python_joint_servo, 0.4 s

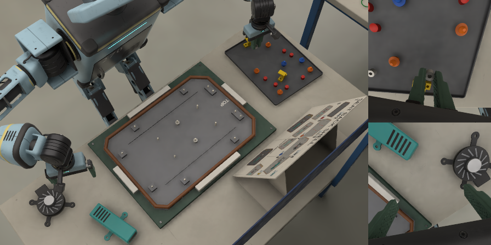R joints 122 84 -87 120 -85 97 -116, 388 -425 136, 1 1 -100, -47 -88 -1, 110. L joints 120 88 -100 121 87 -86 19, 375 439 55, 0 1 -100, -25 -97 0, 14. Torso joints 419. Base. Camera 1037 -492 1438, -38 31 -87, 67 74 -3
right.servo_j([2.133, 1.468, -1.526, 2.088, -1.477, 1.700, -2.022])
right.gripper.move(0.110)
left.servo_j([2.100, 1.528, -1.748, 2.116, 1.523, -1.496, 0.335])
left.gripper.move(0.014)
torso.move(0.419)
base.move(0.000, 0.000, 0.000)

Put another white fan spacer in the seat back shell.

right.servo_j([2.079, 1.469, -1.458, 2.089, -1.477, 1.712, -2.020])
left.servo_j([2.242, 1.309, -1.855, 2.234, 1.568, -1.486, 0.661])
left.gripper.move(0.000)
torso.move(0.417)
